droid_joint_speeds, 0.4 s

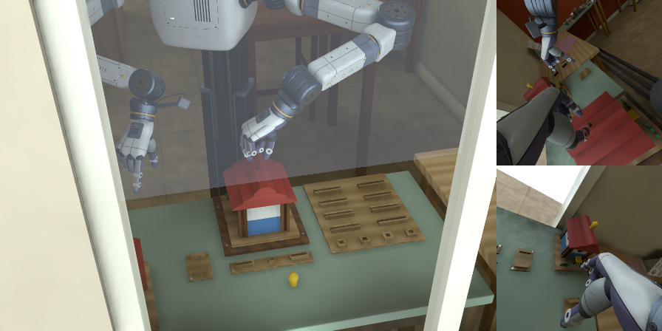R joints 78 16 -97 97 39 -78 90, 558 25 200, 0 0 -100, 100 0 0, 66, tips 15 -9 124, 15 100 125, 6 43 74, -10 40 66, -21 39 59. L joints 45 78 -60 115 100 -50 -41, 436 279 222, 1 -1 -100, -39 92 -1, 13, tips 15 -27 124, 15 -67 126, 6 -43 74, -10 -40 66, -21 -39 60. Torso joints 830. Base. Camera 1617 663 1066, -77 -27 -57, -30 95 -4

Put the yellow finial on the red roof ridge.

[0.00, 0.00, 0.00, 0.00, 0.00, 0.00, 0.00, 0.32, 0.000, 0.000, 0.000, 0.000, 0.000, 0.000, 0.000, 0.000, 0.000, 0.000, 0.000, 0.000, 0.000, 0.000, 0.000, 0.00, 0.00, 0.00, 0.00, 0.00, 0.00, 0.00, 0.04, -0.001, 0.092, -0.003, 0.015, -0.091, -0.005, -0.002, -0.141, 0.123, 0.000, 0.000, 0.000, 0.000, 0.000, 0.000, 0.000, 0.000, 0.000, 0.000]
